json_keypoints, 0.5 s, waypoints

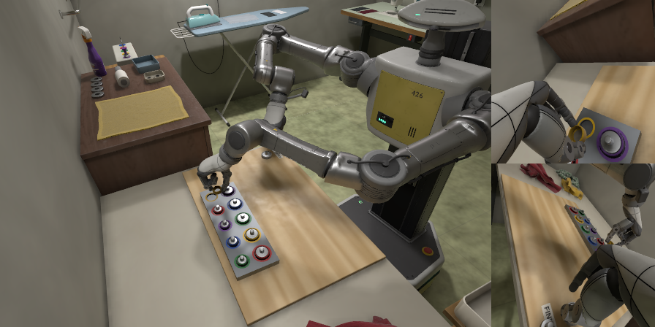R 459 -244 78, 1 0 -100, 83 55 1, 12, tips 15 31 134, 16 70 136, 7 47 80, -11 43 71. L 752 -164 79, -1 1 -100, -75 66 2, 14, tips 15 -30 134, 17 -71 135, 7 -49 68, -11 -47 60. Base. Camera 1003 483 713, -38 -68 -62, -84 53 -7
{"right": {"points": [458.3, -244.0, 198.0, 446.2, -252.7, 77.9, 472.6, -235.2, 78.1], "thumb": [15.3, 30.8, 134.1], "index": [16.3, 70.1, 135.5], "middle": [7.2, 47.2, 79.7], "ring": [-10.8, 43.0, 71.0]}, "left": {"points": [753.5, -165.7, 199.0, 739.3, -153.2, 79.3, 764.3, -175.5, 78.7], "thumb": [15.2, -30.0, 133.8], "index": [16.8, -70.6, 135.2], "middle": [7.2, -48.8, 67.7], "ring": [-10.7, -47.1, 60.2]}, "base": [0.0, 0.0, 0.000]}

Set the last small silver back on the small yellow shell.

{"right": {"points": [432.3, -264.7, 191.0, 419.2, -274.0, 71.0, 445.4, -255.6, 71.0], "thumb": [15.6, 30.6, 134.2], "index": [16.1, 69.9, 135.5], "middle": [7.1, 47.2, 79.7], "ring": [-10.8, 43.0, 71.1]}, "left": {"points": [767.4, -187.9, 196.9, 759.9, -181.2, 76.9, 775.2, -194.1, 76.9], "thumb": [15.2, -40.9, 131.7], "index": [18.4, -60.4, 132.1], "middle": [7.2, -48.0, 68.3]}, "base": [0.0, -0.1, 0.000]}
